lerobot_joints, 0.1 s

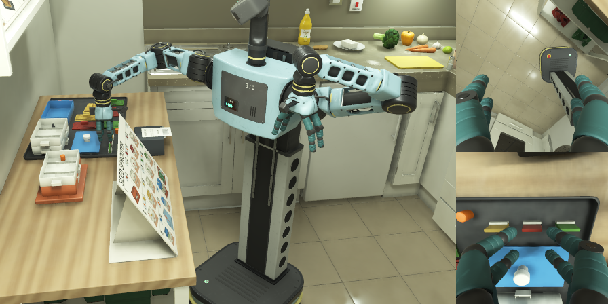R joints 105 109 -114 110 -98 82 134, 312 -520 48, 0 0 -100, 67 74 0, 38, tips 19 -27 131, 19 27 131, -19 27 131, -19 -27 131. L joints 34 111 7 132 -47 107 -51, 260 309 325, 0 0 -100, -8 -100 0, 112, tips 19 66 131, 19 -66 131, -19 -66 131, -19 66 131. Torso joints 704. Base. Camera 1303 895 927, -68 -54 -49, -64 77 4
{"right_j1.pos": 105.2, "right_j2.pos": 109.2, "right_j3.pos": -114.5, "right_j4.pos": 109.9, "right_j5.pos": -98.3, "right_j6.pos": 82.3, "right_j7.pos": 134.4, "right_grip.pos": 34, "right_thumb_x.pos": 18.7, "right_thumb_y.pos": -27.4, "right_thumb_z.pos": 131.3, "right_index_x.pos": 18.6, "right_index_y.pos": 27.2, "right_index_z.pos": 131.3, "right_middle_x.pos": -18.6, "right_middle_y.pos": 27.0, "right_middle_z.pos": 131.0, "right_ring_x.pos": -18.6, "right_ring_y.pos": -27.0, "right_ring_z.pos": 130.9, "left_j1.pos": 34.0, "left_j2.pos": 110.8, "left_j3.pos": 6.8, "left_j4.pos": 132.2, "left_j5.pos": -47.1, "left_j6.pos": 106.5, "left_j7.pos": -51.2, "left_grip.pos": 100, "left_thumb_x.pos": 18.6, "left_thumb_y.pos": 66.1, "left_thumb_z.pos": 131.0, "left_index_x.pos": 18.6, "left_index_y.pos": -66.1, "left_index_z.pos": 131.0, "left_middle_x.pos": -18.6, "left_middle_y.pos": -66.1, "left_middle_z.pos": 131.0, "left_ring_x.pos": -18.6, "left_ring_y.pos": 66.1, "left_ring_z.pos": 131.0, "t1.pos": 703.8, "forward.pos": 0.0, "left.pos": 0.0, "turn_left.pos": 0.0}

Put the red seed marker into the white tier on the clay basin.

{"right_j1.pos": 104.9, "right_j2.pos": 108.8, "right_j3.pos": -116.6, "right_j4.pos": 109.4, "right_j5.pos": -99.0, "right_j6.pos": 79.8, "right_j7.pos": 134.4, "right_grip.pos": 35, "right_thumb_x.pos": 18.7, "right_thumb_y.pos": -27.0, "right_thumb_z.pos": 131.3, "right_index_x.pos": 18.6, "right_index_y.pos": 26.8, "right_index_z.pos": 131.5, "right_middle_x.pos": -18.6, "right_middle_y.pos": 26.9, "right_middle_z.pos": 131.7, "right_ring_x.pos": -18.6, "right_ring_y.pos": -26.6, "right_ring_z.pos": 131.7, "left_j1.pos": 34.0, "left_j2.pos": 110.7, "left_j3.pos": 6.8, "left_j4.pos": 132.2, "left_j5.pos": -47.1, "left_j6.pos": 106.5, "left_j7.pos": -51.2, "left_grip.pos": 100, "left_thumb_x.pos": 18.6, "left_thumb_y.pos": 66.1, "left_thumb_z.pos": 131.0, "left_index_x.pos": 18.6, "left_index_y.pos": -66.1, "left_index_z.pos": 131.0, "left_middle_x.pos": -18.6, "left_middle_y.pos": -66.1, "left_middle_z.pos": 131.0, "left_ring_x.pos": -18.6, "left_ring_y.pos": 66.1, "left_ring_z.pos": 131.0, "t1.pos": 704.0, "forward.pos": -0.1, "left.pos": -0.1, "turn_left.pos": 0.0}
